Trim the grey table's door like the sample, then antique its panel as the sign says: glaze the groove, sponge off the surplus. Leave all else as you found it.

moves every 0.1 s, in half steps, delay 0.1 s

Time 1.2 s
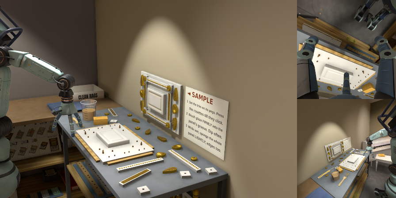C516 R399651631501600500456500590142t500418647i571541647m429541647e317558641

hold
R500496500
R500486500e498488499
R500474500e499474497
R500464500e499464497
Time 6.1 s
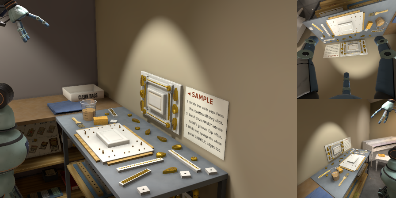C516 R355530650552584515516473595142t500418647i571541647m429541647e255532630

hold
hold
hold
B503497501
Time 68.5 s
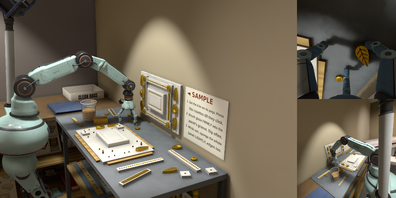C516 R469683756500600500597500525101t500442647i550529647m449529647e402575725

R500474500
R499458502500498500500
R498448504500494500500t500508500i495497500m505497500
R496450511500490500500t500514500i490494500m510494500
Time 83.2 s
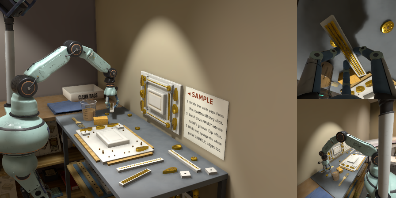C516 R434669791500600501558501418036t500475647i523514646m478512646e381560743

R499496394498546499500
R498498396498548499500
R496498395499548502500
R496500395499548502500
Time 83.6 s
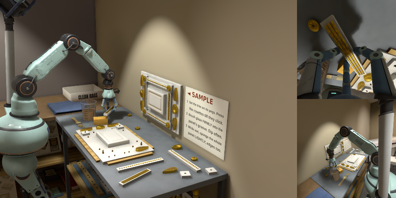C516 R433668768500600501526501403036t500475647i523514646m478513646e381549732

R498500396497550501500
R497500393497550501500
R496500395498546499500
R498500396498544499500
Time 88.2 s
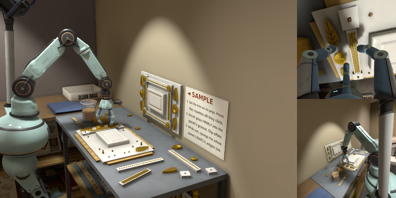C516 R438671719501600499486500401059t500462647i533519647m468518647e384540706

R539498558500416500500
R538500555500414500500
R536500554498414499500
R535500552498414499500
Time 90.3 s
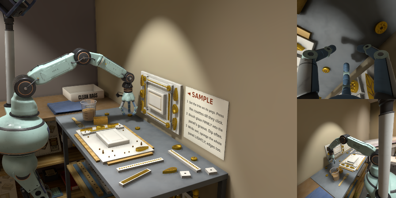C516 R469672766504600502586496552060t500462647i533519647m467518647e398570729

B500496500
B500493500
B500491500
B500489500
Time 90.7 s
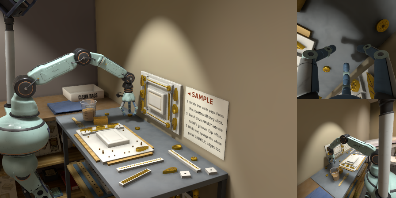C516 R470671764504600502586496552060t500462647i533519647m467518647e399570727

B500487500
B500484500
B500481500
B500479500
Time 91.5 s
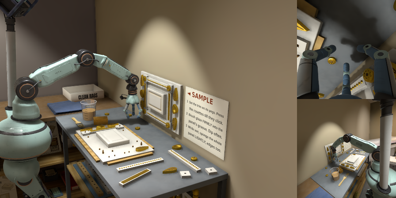C516 R478671750504600502586496552060t500462647i533519647m467518647e406570714

B500469499
B500468499
B500467500
B500466500
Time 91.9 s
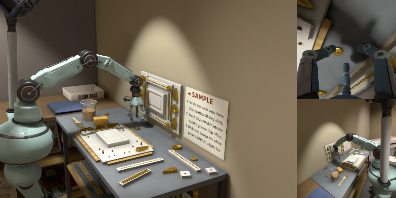C516 R485671738504600502586496551060t500462647i533519647m467518647e413570702

B500465500
B500463500
B500462500
B500461500
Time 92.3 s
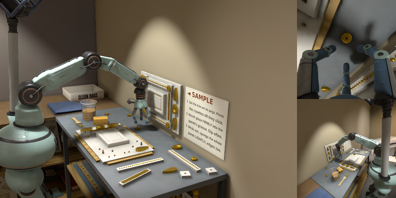C516 R492671724504600502586496551060t500462647i533519647m467518647e420570689

B500461500
B500460500
B499461499
B499460499
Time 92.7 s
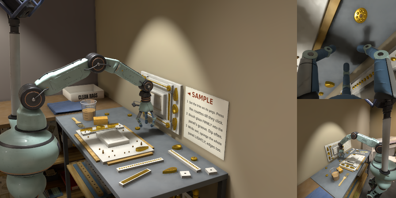C516 R501672708504600502586496551060t500462647i533519647m467518647e429570674

B500459500
B500460500
B500461500
B500462500
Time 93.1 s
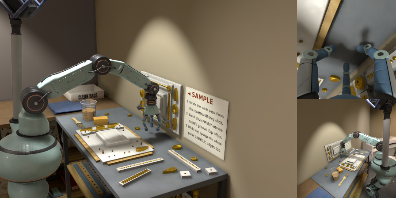C516 R509672693503600502586496551060t500462647i533519647m467518647e437570658

B500462500
B500463500
B500464500
B500466500
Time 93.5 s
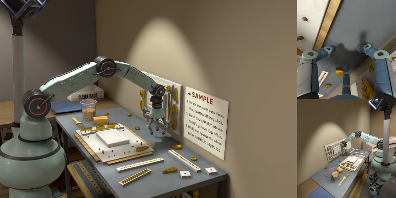C516 R517672678504600502586496551060t500462647i533519647m467518647e445570643

B500466500
B500468500
B500469499
B500471499
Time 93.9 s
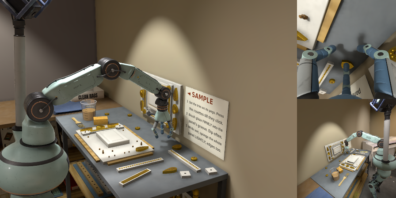C516 R524671666504600502586496551060t500462647i533519647m467518647e452570630

B500473500
B500475500
B500477500
B500479500
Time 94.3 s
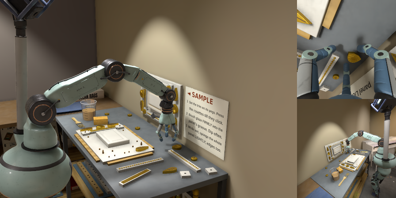C516 R530671655504600502586496551060t500462647i533519647m467518647e458570620

B500481500
B500483500
B500486500
B500489500
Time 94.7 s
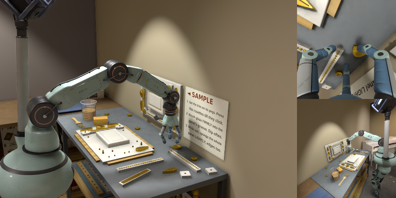C516 R534671648504600502586496551060t500462647i533519647m467518647e462570612

B500491500
B500493500
B500495500
hold
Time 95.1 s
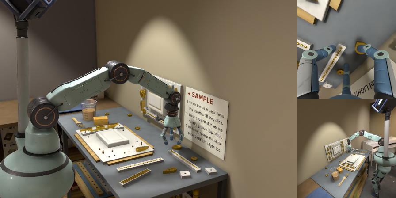C516 R536671645504600502586496551060t500462647i533519647m467518647e464570608

hold
hold
R505500507
R510500515
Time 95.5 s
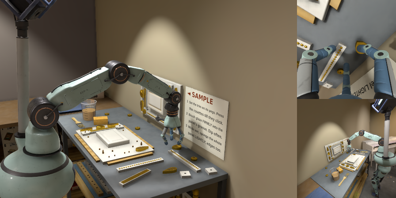C516 R536671645504600502586496551060t500462647i533519647m467518647e464570608

R515502527
R522500535
R523500538500498500500
R522502535
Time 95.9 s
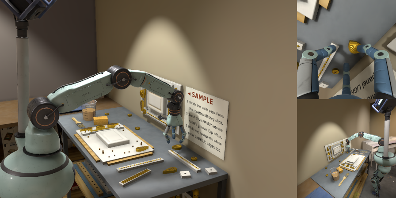C516 R540671651503600502586496551060t500462647i533519647m467518647e466577611

R519502529
R513500518
R506500510
hold
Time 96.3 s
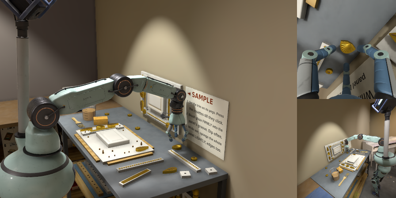C516 R543671656503600502585496552060t500462647i533519647m467518647e468587614

hold
R500508500
R500518500
R500530500
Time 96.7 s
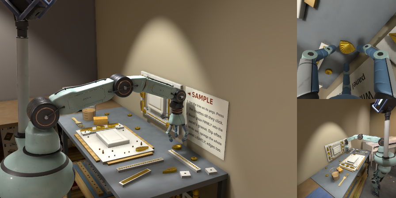C516 R543672656504600502585496552059t500462647i533518647m467518647e468588614

R502538501
R502540501i500501500
R500536500
R500528500i500502499
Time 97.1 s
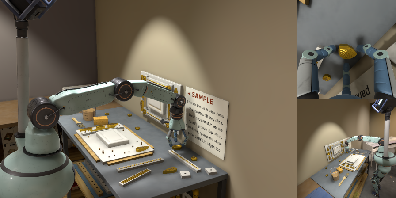C516 R543680656504600502585496552059t500462647i533518647m467518647e469592614

R500520500
R500510500
R502504501i500502500
hold
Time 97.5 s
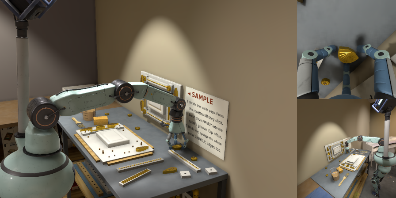C516 R543684656504600502585496552059t500462647i532518646m467518647e469595614

Rt500505500i496499501m505497500
hold
Rt500505500i496498500m505497499
Rt500505500i496497500m506497500
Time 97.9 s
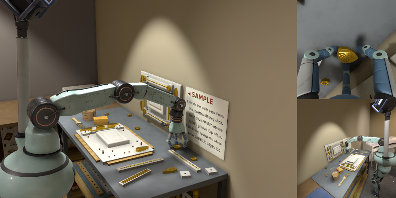C516 R543684657504600502585496552051t500466647i529517647m471516647e469595614

Rt500505500i496497500
Rt500501500i496497500m500500499
Rt500502500i498499500m503498499
Rt500505498i495497498m507495497
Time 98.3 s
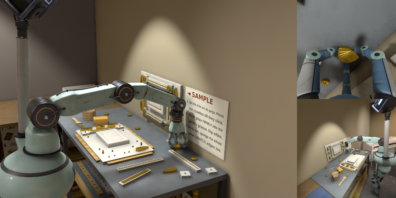C516 R543684657504600502585496552047t500468647i526515647m473516647e469596614

Rt500507498i493496497m510494497
hold
hold
R497490496m508495498
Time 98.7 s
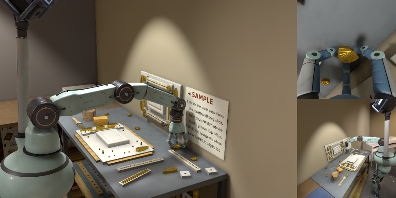C516 R543684657503600502585496552044t500469647i526515646m474515647e469596614

R497478489
R495468477
R492466466
R490464465
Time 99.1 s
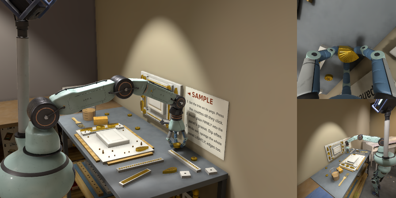C516 R542679653504600502585496552044t500469647i526515646m474515647e468589613

R489468474
R489474483
R484484491
R472488493
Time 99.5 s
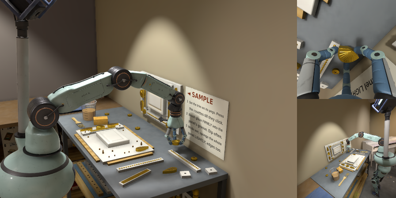C516 R540673648504600502585496552044t500469647i526515646m474515647e467578610

R456492489499502502500
R438494484
R421496482
R409496479
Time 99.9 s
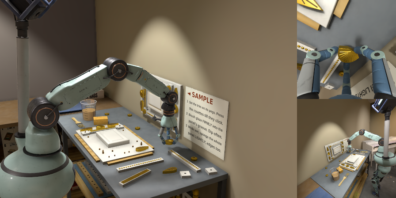C516 R529671645503600502586496551044t500469647i526515646m474515647e462567609

R403498476
R398498473
R398498473501502503500
R399500476
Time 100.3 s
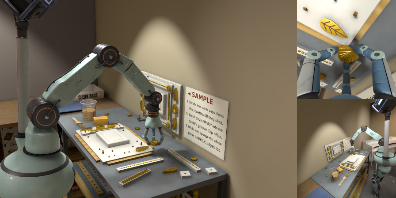C516 R507671640504600502586496551044t500469647i526515646m474515647e452551606

R402500475
R405500477
R411498478498502504500
R426498482
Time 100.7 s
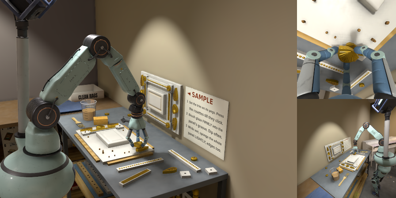C516 R486671635503600502586496550044t500469647i526515646m474515647e442540604

R442500484
R460500489
R473500494
hold
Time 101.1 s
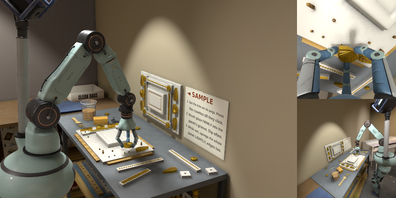C516 R475671632502600502587497550044t500469647i526515646m474515647e437535603

R496500498
hold
hold
R503510499
R501520498
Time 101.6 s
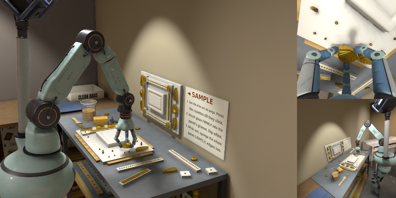C516 R473671631502600502587498550044t500469647i526515646m474515647e436535603

R501524498i494497498m508494497
R501524498498502499500
R501518498
R500514500
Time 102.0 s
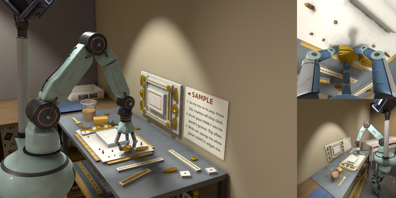C516 R474676631502600501587498549044t500469647i526515646m474515647e439538605

R500512500
R500512500
R500512500
R500514500
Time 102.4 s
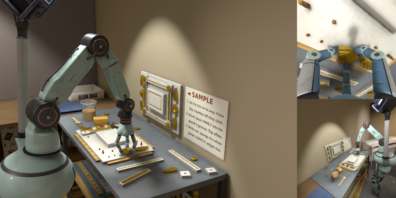C516 R474678631502600501587498549044t500469647i525515646m474515647e440539606

hold
hold
hold
Rt500505498i497498499m507497498
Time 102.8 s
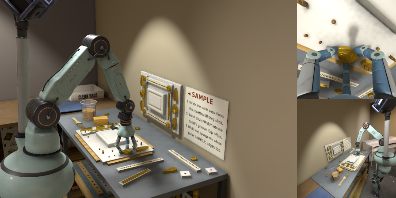C516 R474680631502600501587498549046t500468647i526515646m473515647e441540606

Rt500502500i499499500m502499500
Rt500499500i501501500m499500500
Rt500497500i503502500m497501500
Rt500496500i503502500m497502500
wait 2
Rt500498500
R498500499
R498490499t500498500
